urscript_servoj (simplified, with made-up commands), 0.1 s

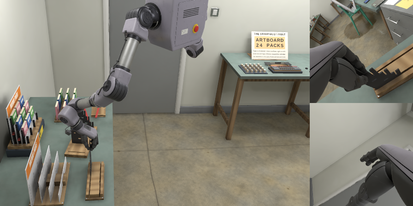R joints 9 26 132 11 -69 0, 537 -354 622, 55 -21 -80, 83 24 51, 96, tips 15 -12 123, 26 105 124, 5 106 125, -16 106 122, -40 102 103. L joints -21 37 77 63 -90 -147, 118 475 152, 0 0 -100, 66 75 0, 0, tips 15 -39 124, 21 -53 125, 5 -53 125, -11 -48 122, -29 -50 109. Torso joints 790. Base. Camera -964 1237 1189, 57 -66 -50, -73 -68 6
right: servoj([0.1507, 0.4496, 2.3023, 0.1977, -1.2010, 0.0015])
right: rq_move(0)
right: set_thumb([0.015, -0.012, 0.123])
right: set_index([0.026, 0.105, 0.124])
right: set_middle([0.005, 0.106, 0.125])
right: set_ring([-0.016, 0.106, 0.122])
right: set_little([-0.040, 0.102, 0.103])
left: servoj([-0.3587, 0.6453, 1.3472, 1.1080, -1.5654, -2.5612])
left: rq_move(255)
left: set_thumb([0.015, -0.039, 0.124])
left: set_index([0.021, -0.053, 0.125])
left: set_middle([0.005, -0.053, 0.125])
left: set_ring([-0.011, -0.048, 0.122])
left: set_little([-0.029, -0.050, 0.109])
set_torso([0.790])
set_base([0.000, 0.000, 0.0000])

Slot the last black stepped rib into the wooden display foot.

left: servoj([-0.3800, 0.6642, 1.3842, 1.1287, -1.5659, -2.5391])
left: rq_move(254)
left: set_thumb([0.016, -0.048, 0.120])
left: set_index([0.020, -0.049, 0.123])
left: set_middle([0.005, -0.049, 0.123])
left: set_ring([-0.011, -0.049, 0.122])
left: set_little([-0.028, -0.050, 0.109])
set_base([0.000, 0.000, 0.0003])
